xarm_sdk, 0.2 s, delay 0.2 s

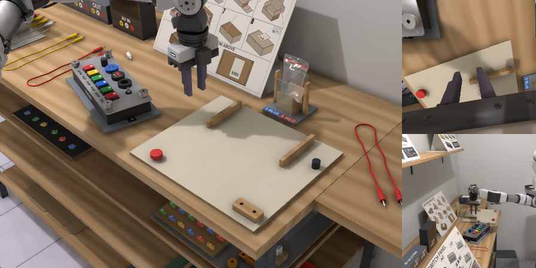R 725 -106 92, 0 1 -100, 99 -16 -1, 29. Base. Camera -36 -823 736, 59 54 -60, 66 -75 -4
arm.set_servo_cartesian([724.8, -106.0, 92.2, -179.6, -0.7, 80.6])
arm.set_gripper_position(228)
base.move(0.0, 0.0, 0.0)

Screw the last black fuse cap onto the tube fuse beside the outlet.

arm.set_servo_cartesian([731.5, -234.1, 88.6, -180.3, -0.5, 111.6])
